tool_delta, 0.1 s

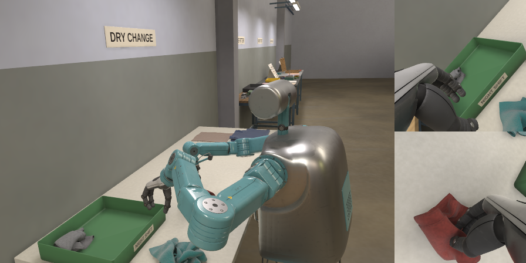R -22 678 1391, 27 81 52, -35 59 -73, 7, tips 15 42 123, 21 64 124, 4 63 125. L -158 517 943, -7 100 5, 85 8 -52, 43, tips 15 -18 124, 21 -75 125, 4 -76 126. Base. Camera 1539, -1 26 96, 100 5 0

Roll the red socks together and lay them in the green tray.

R501519497515497497494t503523489i500487496m500492497 L500500500500500500501t500500500m500501499
